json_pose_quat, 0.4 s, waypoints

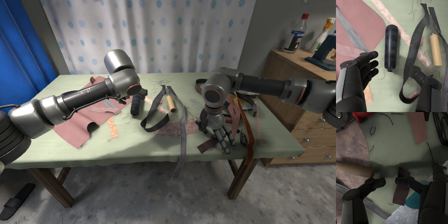R 541 -280 11, 7 -12 -99, -84 -54 0, 18, tips 0 -22 128, 23 90 138, 0 14 129, -23 93 137. L 752 13 104, 52 -9 -85, -16 -99 0, 64, tips 0 42 145, 23 -39 147, 0 -39 147, -23 -39 147. Base. Head -12 38. Camera 134 -17 488, 77 -16 -62, -21 -98 0
{"right": {"position": [0.541, -0.280, 0.011], "rotation": [0.034, 0.875, -0.479, 0.062], "gripper": 0.018, "thumb": [0.000, -0.022, 0.128], "index": [0.023, 0.090, 0.138], "middle": [0.000, 0.014, 0.129], "ring": [-0.023, 0.093, 0.137]}, "left": {"position": [0.752, 0.013, 0.104], "rotation": [0.022, 0.958, -0.079, 0.276], "gripper": 0.064, "thumb": [0.000, 0.042, 0.145], "index": [0.023, -0.039, 0.147], "middle": [0.000, -0.039, 0.147], "ring": [-0.023, -0.039, 0.147]}, "base": [0.000, 0.000, 0.000], "head": [-0.207, 0.663]}

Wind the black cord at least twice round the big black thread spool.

{"right": {"gripper": 0.035, "thumb": [0.000, -0.028, 0.129], "index": [0.023, 0.102, 0.130], "middle": [0.000, 0.027, 0.130], "ring": [-0.023, 0.103, 0.128]}, "left": {"rotation": [0.023, 0.957, -0.080, 0.276], "index": [0.023, -0.039, 0.146], "middle": [0.000, -0.039, 0.146], "ring": [-0.023, -0.039, 0.146]}}
